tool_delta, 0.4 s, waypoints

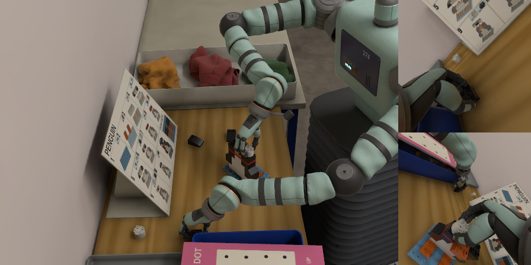R 82 949 1023, 0 100 0, -81 0 -58, 24, tips 13 19 104, 21 55 105, 6 56 106. L -82 1067 813, 0 100 0, 100 0 2, 26, tips 13 -19 104, 20 -58 105, 5 -58 105. Base. Camera 1083, -4 65 76, 100 7 0

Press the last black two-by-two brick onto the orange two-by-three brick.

R499499517500500500485t502524493i498489496m500486495 L500501500500500500486t502477492i498514496m500510496 B500500500
